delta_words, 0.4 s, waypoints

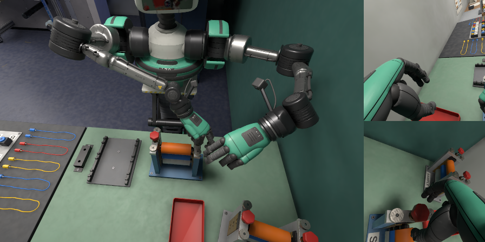R 70 596 391, -1 100 0, 82 1 -57, 63, tips 15 10 124, 24 89 126, 6 88 125, -10 40 66, -21 39 60. L 97 445 245, -40 91 8, 78 30 54, 38, tips 15 -20 125, 24 -73 125, 6 -74 125, -10 -40 66, -22 -39 60. Base. Camera 849, 1 78 62, 100 -1 0

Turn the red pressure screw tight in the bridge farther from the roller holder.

R right 3 away 5 tipaway 0 close 34t500517500i500481500m500481500l500500500 L left 1 open 1t500500500i500499500m500500500r500500500l500500500 B500500500
